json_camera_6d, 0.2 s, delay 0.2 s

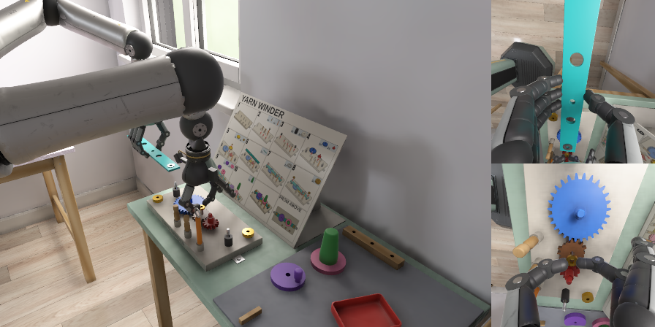R -114 114 984, 0 88 48, 65 -36 66, 11, tips 0 -16 129, 23 90 138, 0 12 130, -23 94 136. L -292 -46 1167, -4 89 44, 80 -24 55, 30, tips 0 24 145, 23 -23 146, 0 -23 146, -23 -24 146. Base. Camera 1422, -1 -88 -47
{"right": {"position": [-0.114, 0.114, 0.984], "rotation": [-0.756, -0.310, 0.577, 0.655, -0.361, 0.664], "gripper": 0.011, "thumb": [0.000, -0.016, 0.129], "index": [0.023, 0.090, 0.138], "middle": [0.000, 0.012, 0.130], "ring": [-0.023, 0.094, 0.136]}, "left": {"position": [-0.292, -0.046, 1.167], "rotation": [-0.602, -0.376, 0.705, 0.798, -0.240, 0.553], "gripper": 0.030, "thumb": [0.000, 0.024, 0.145], "index": [0.023, -0.023, 0.146], "middle": [0.000, -0.023, 0.146], "ring": [-0.023, -0.024, 0.146]}, "base": [0.000, 0.000, 0.000]}

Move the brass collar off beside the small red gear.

{"right": {"position": [-0.102, 0.093, 0.972], "rotation": [-0.839, -0.264, 0.475, 0.544, -0.409, 0.733], "gripper": 0.000, "thumb": [0.000, -0.010, 0.126], "index": [0.023, 0.082, 0.143], "middle": [0.000, 0.002, 0.125], "ring": [-0.023, 0.087, 0.140]}, "left": {"position": [-0.292, -0.046, 1.167], "rotation": [-0.602, -0.377, 0.704, 0.798, -0.240, 0.553], "gripper": 0.015, "thumb": [0.000, 0.000, 0.135], "index": [0.023, -0.010, 0.142], "middle": [0.000, -0.009, 0.141], "ring": [-0.023, -0.009, 0.142]}, "base": [0.000, 0.000, 0.000]}
